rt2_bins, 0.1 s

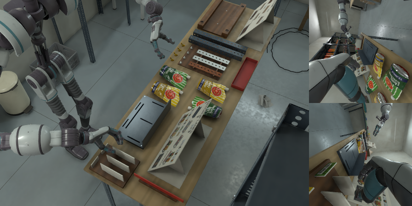R 661 -273 116, 73 6 -68, 1 100 10, 34, tips 22 31 153, 30 85 154, 6 86 154. L 593 397 207, 76 -1 -65, 0 100 -1, 119, tips 21 14 152, 30 -130 154, 6 -130 154. Base. Camera 1216 -812 1499, -30 51 -81, 87 50 -1

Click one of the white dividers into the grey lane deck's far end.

0 132 129 122 128 128 128 188 128 130 128 128 126 128 128 126 128 128 128 128 128 128 128 0 128 128 128 128 128 128 128 128 128 128 128 128
